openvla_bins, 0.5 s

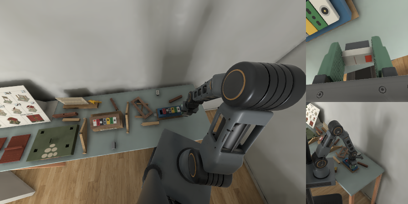R 233 71 719, 0 50 87, 99 12 -7, 43. Base. Head 24 61. Camera 775, 0 -49 -87

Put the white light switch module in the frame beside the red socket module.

92 121 132 128 91 64 89 128 128 128 128 128
